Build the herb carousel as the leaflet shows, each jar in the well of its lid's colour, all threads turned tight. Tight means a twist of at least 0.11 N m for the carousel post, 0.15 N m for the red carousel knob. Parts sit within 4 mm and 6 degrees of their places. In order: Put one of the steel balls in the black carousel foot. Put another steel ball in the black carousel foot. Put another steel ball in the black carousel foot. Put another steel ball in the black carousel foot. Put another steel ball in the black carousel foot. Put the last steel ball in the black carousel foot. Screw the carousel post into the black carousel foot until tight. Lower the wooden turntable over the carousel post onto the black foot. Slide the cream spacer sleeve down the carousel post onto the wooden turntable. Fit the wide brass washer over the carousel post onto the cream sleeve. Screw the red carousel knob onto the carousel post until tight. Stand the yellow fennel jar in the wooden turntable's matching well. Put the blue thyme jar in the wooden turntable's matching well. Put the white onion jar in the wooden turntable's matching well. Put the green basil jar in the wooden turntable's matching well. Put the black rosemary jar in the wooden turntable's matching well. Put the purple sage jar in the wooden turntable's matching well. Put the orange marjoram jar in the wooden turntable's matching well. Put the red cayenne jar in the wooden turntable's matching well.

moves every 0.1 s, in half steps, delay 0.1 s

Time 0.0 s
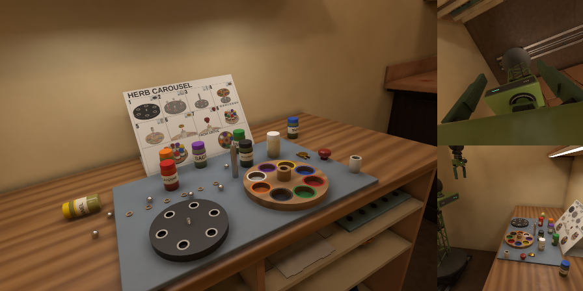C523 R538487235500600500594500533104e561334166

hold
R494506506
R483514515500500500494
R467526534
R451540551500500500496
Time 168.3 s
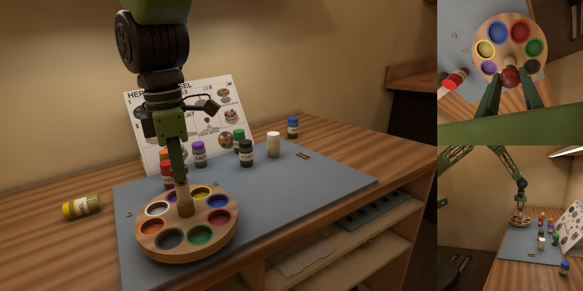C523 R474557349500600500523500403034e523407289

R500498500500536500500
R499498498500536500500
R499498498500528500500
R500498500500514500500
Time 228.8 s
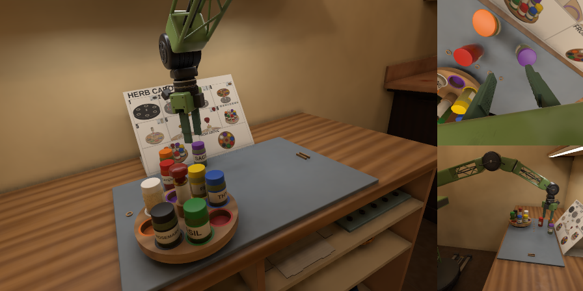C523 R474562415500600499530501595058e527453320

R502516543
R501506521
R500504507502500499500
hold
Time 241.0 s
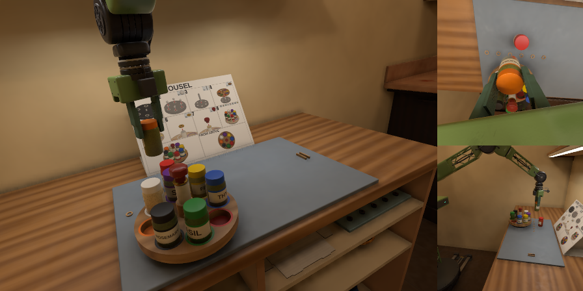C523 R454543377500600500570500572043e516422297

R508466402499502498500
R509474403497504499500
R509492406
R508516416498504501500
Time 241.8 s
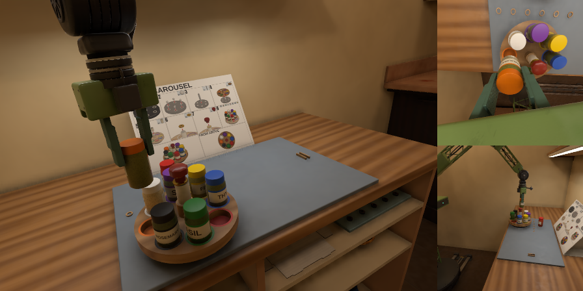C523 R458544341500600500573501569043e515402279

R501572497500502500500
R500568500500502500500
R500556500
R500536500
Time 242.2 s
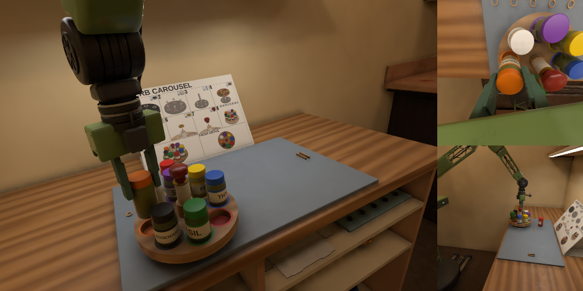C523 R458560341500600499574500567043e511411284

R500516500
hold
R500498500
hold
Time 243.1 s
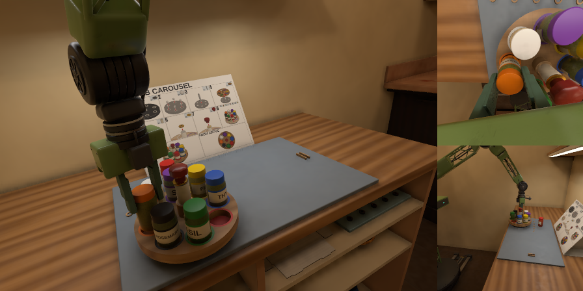C523 R458566340500600500574500567043e509415285

R500508500
R500508500
R500510500
R500510500
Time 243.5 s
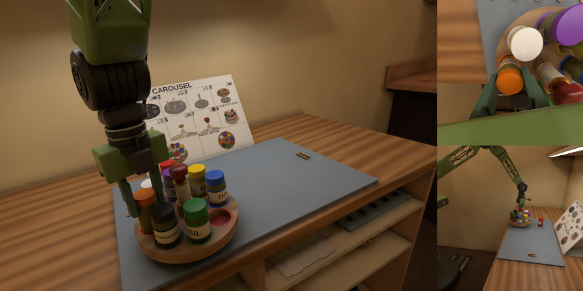C523 R458568340500600500574500567043e509416286

R500510500
R500508500
hold
hold
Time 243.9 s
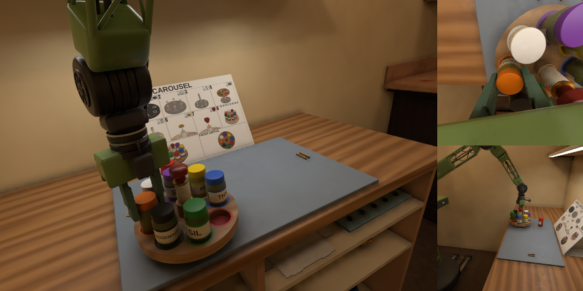C523 R458570340500600500574500567043e508417286

hold
hold
R500500500500500500510
R500500500500500500509
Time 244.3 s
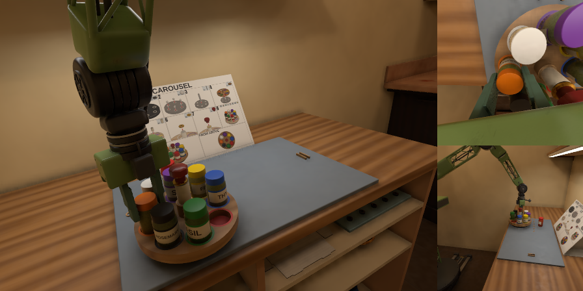C523 R458570340500600500574500567046e508417286

hold
hold
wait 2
R500484500500502500500
R500466500
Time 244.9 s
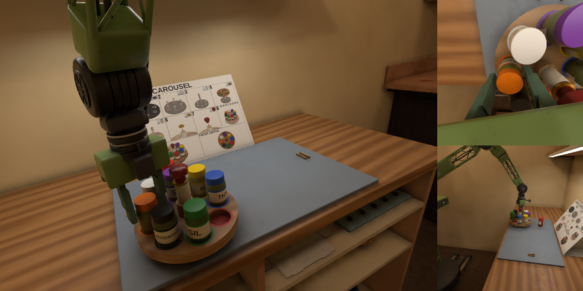C523 R458570340500600500574500567052e508417286

R500438500500504500500
R500418507500506500500
R499422526500506500500
R499446549500506500503
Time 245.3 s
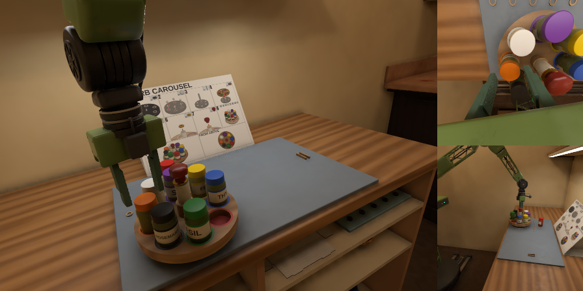C523 R458558341500600500576500565052e511410283

R496486575500506500503
R497514593500506500500
R495530601500506500500
R495534601500506500500
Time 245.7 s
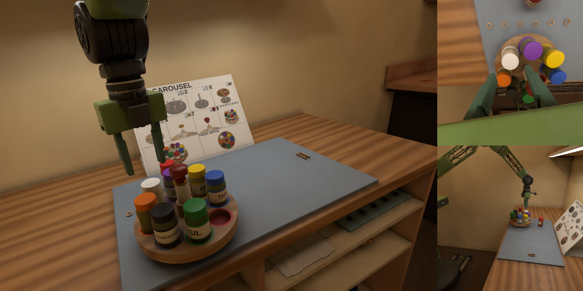C523 R457552356500600500579500561055e514414289

R497532600500506500500
R497532600501506502500
R496534598503506501503
R495530589502506499500
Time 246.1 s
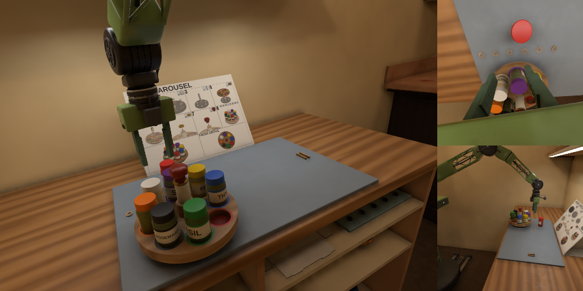C523 R456559377500600499582501558055e514431301

R496524568
R498514543501502502500
R500504519
hold
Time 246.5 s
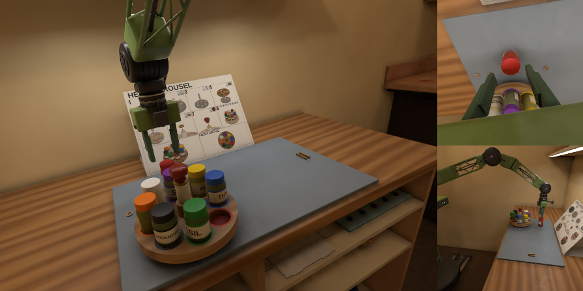C523 R456564392500600499583501555058e515446310

hold
hold
R500512500
R500526500
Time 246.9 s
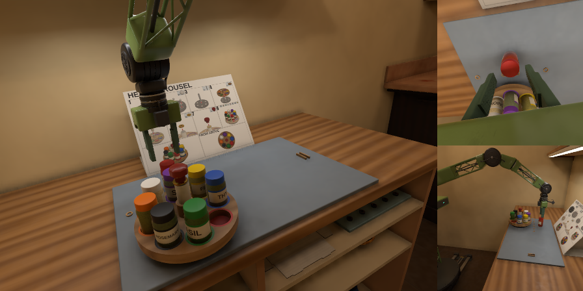C523 R456564393500600500583501555058e515447310

R499546498
R501556497
R501552497
R500536500
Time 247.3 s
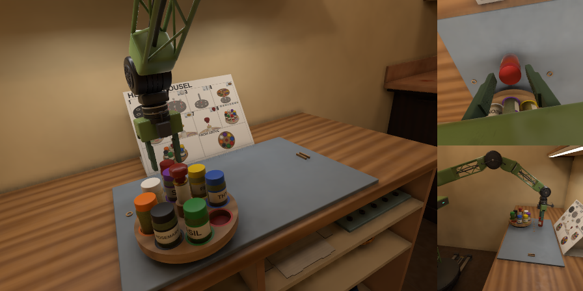C523 R456573393500600500583501555058e514452311

R500514500
hold
R500500500
hold
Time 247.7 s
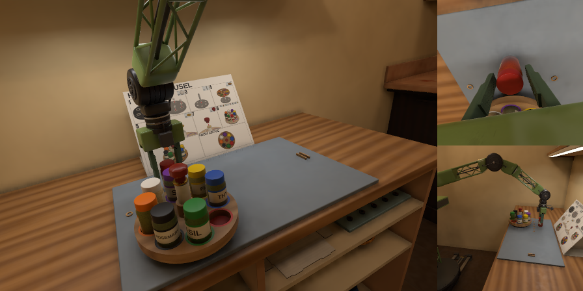C523 R456578393500600500583501555058e513455312

hold
hold
R500498500502500499480
R500500500
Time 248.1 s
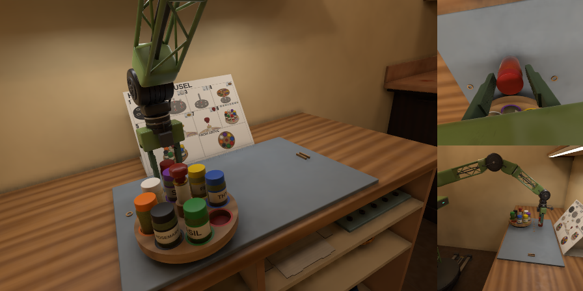C523 R456578393500600500583500555058e513455312

hold
hold
hold
hold
R500492500500502500495
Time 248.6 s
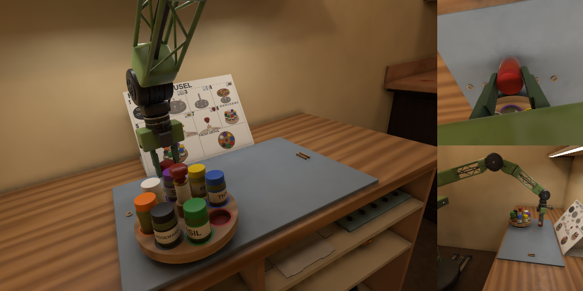C523 R456578393500600500583500555043e513454312

R500478500500504500500
R502450496500506500500
R505420492500510500500
R513404483498514501500
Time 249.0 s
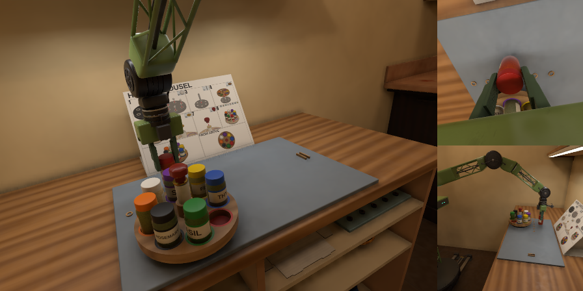C523 R456571392500600500585500552043e514451311

R520400471498516501500
R529406459500518500500
R536412448499518498500
R544424438499516498500
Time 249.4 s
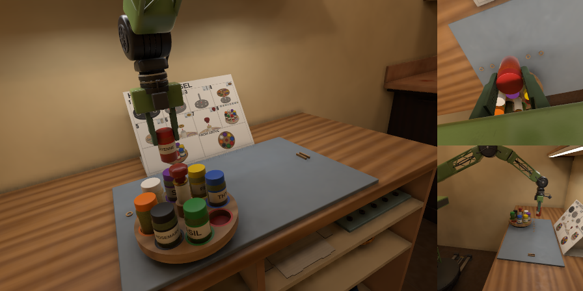C523 R461550385499600501591501541043e518431304

R551436430499514498500
R554446423499514498500
R556452419499516498500
R558462418497516499500
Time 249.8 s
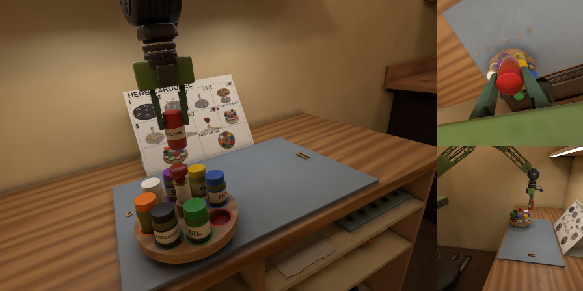C523 R472537370500600501595500531043e526409294

R560472417498516501500
R557492421500518500500
R553516426499520498500
R543542439499520498500
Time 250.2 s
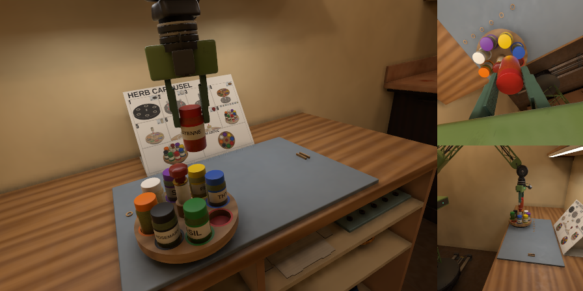C523 R486534351500600501599500516043e534391282

R531562455497520499500
R520574471497518499500
R513578483500514500500
R506576491500512500500
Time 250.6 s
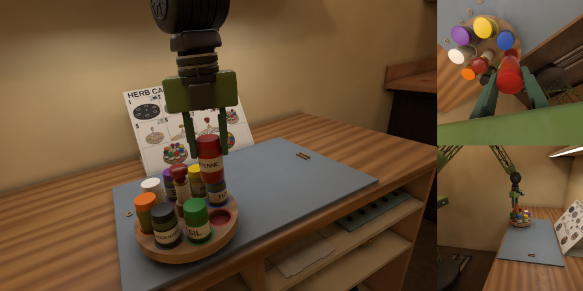C523 R491547344500600500600500504043e533393284

R502574496500512500500
R500566500500510500500
R500552500500506500500
R500530500
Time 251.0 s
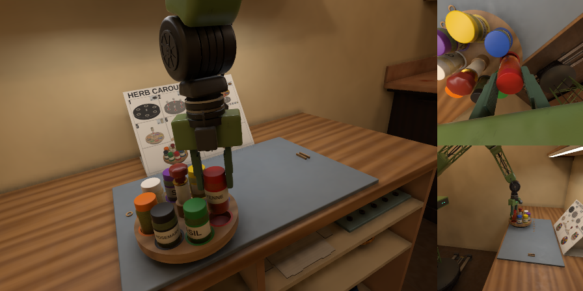C523 R491562343500600500600500496043e529402290

R500512500500502500500
hold
hold
hold
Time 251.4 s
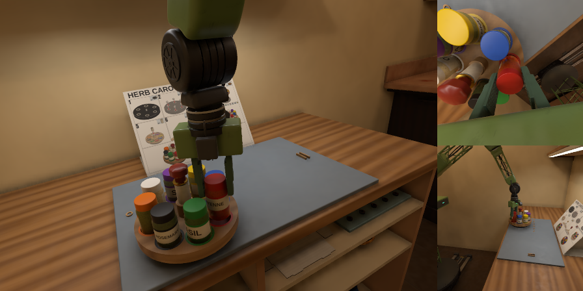C523 R491565343500600500600500495043e528405292

R500502500
R499504498503500501500
R498506497
R498506497
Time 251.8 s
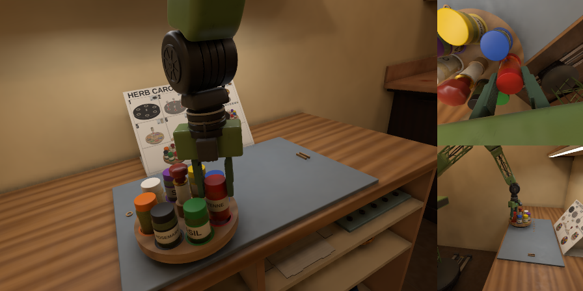C523 R491565343500600501600500495043e528405291

R500508500
R501510502
R500508500
R500508500
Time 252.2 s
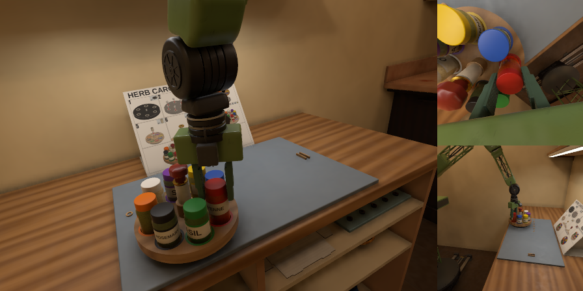C523 R491567343500600501600500495043e527406292

R500508500
R500508500
R500508500
R500508500
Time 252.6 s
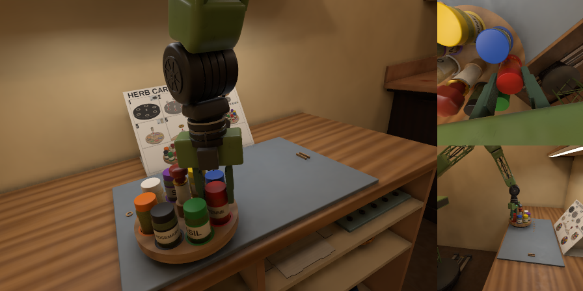C523 R491569343500600501600500495043e527407293

R500506500
hold
hold
R502500499500500500510
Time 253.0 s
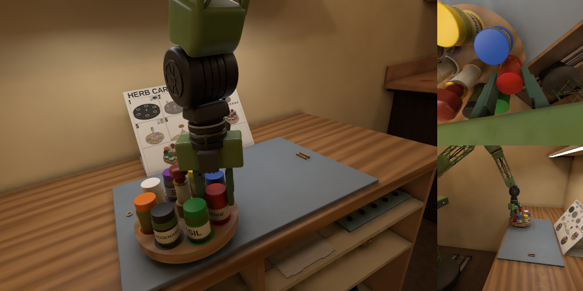C523 R491570343500600501600500495043e526408293

R502500499500500500509
R500500500
hold
hold
hold
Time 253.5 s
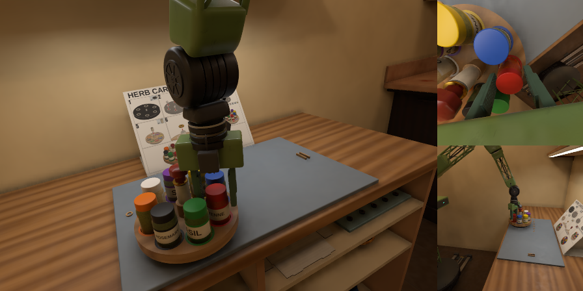C523 R491570343500600501600500495052e526408293

R500484500
R500466500
R504436495
R505414490
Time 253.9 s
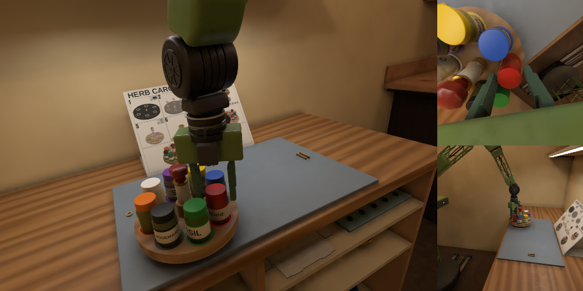C523 R491565343500600501600500495052e527406292

R512402481
R516400476
R524404469497500499500
R528406462
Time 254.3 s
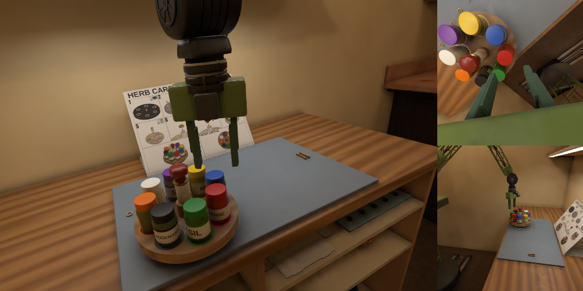C523 R494544339500600501600501495052e534391282

R527410460
R526418461
R519438470
R512462481
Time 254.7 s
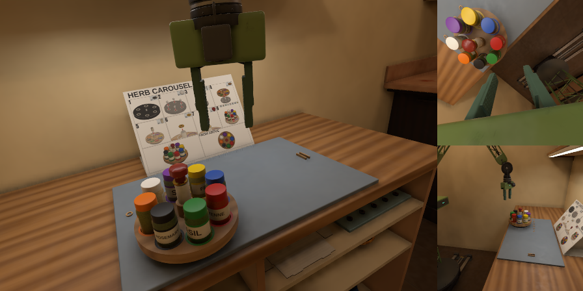C523 R500526330500600501600500495052e543376270

R505484492
hold
R500500500
hold
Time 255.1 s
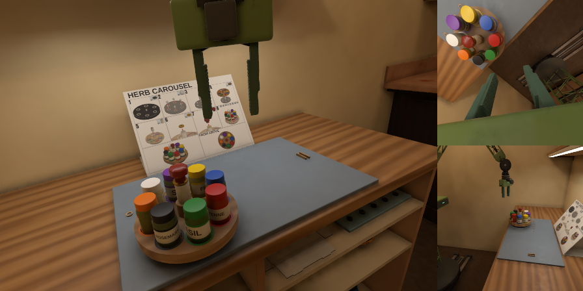C523 R501522329500600500600500495052e546372266

hold
hold
hold
hold
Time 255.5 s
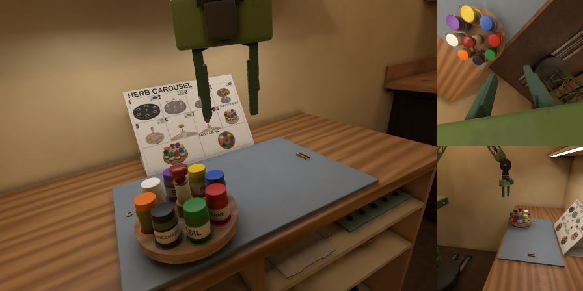C523 R501522329500600500600500495052e546372266

hold
hold
hold
hold
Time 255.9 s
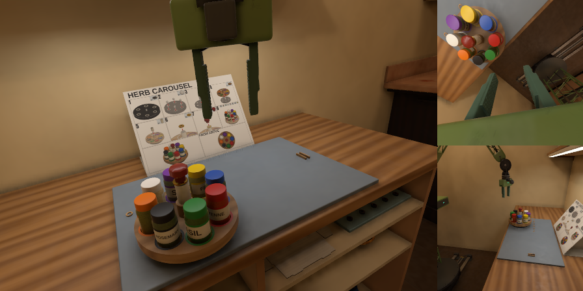C523 R501522329500600500600500495052e546372266

done
